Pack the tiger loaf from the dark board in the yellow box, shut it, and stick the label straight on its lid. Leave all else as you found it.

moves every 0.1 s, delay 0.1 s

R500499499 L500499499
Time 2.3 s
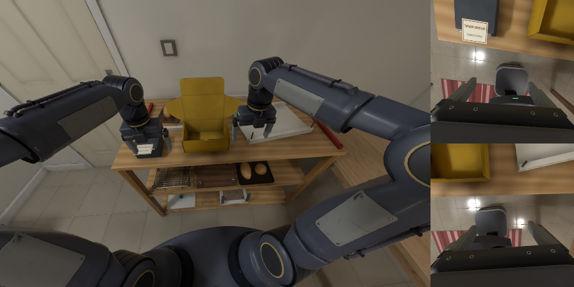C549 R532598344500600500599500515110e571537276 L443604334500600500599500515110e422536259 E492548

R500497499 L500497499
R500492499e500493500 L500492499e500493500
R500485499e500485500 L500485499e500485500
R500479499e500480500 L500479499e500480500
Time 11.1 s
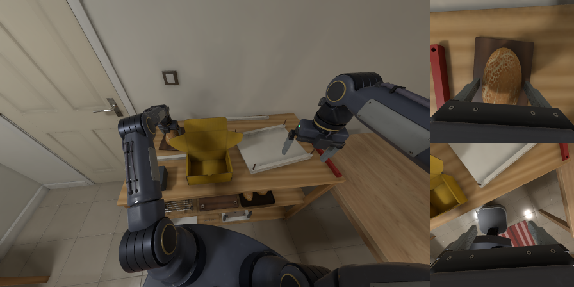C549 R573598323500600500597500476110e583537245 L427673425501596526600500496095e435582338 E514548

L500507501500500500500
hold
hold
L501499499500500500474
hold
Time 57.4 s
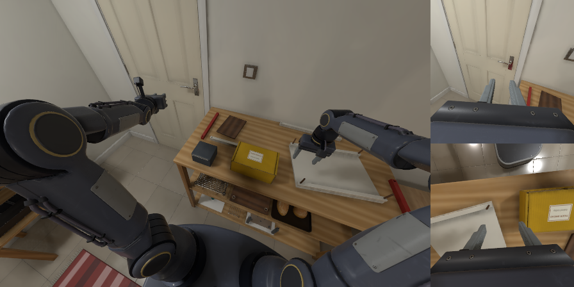C549 R598633344502600504407500538070e594547268 L435589405501527596600500499031e439535280 E514548

done
